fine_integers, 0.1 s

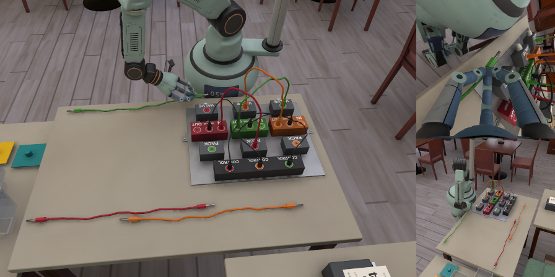R 132 -128 49, -15 75 -64, 79 49 38, 0, tips 0 -7 147, 6 4 146, -5 8 148. Base. Camera 1067 -35 884, -65 -1 -76, -3 100 1
13177,-12829,4909,-10185,-22509,-9363,0,0,-687,14698,637,352,14594,-543,776,14775,0,0,0

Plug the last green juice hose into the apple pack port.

13596,-13038,6182,-10952,-22333,-8930,0,0,141,14297,-180,-106,14111,448,-232,14006,-1,3,0
